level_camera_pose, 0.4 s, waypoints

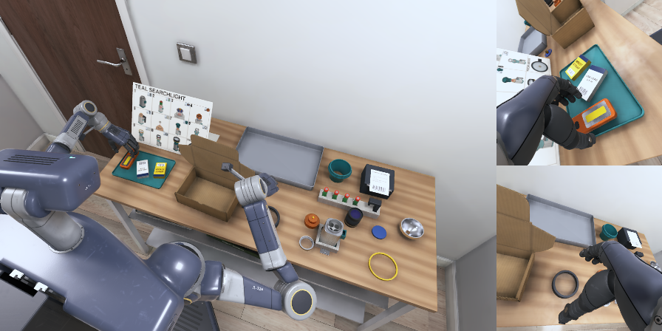R 37 874 546, -18 98 10, 63 4 77, 96, tips 15 -12 123, 21 106 124, 4 106 125, -13 107 122, -28 104 102. L -535 1057 870, 0 100 0, -97 0 26, 67, tips 15 -6 125, 21 -88 126, 4 -88 125, -12 -88 122, -28 -91 109. Base. Camera 1123, 1 80 60, 100 -1 0
R509719387482598510563504577096t500500500i500500500m500500500r500500500l500500500 L366764467500600500403500526067t500500500i500500500m500500500r500500500l500500500 B500500500

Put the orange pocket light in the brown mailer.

L367769470500600499403500526059t500496500i500504500m500505500r500505500l500507501
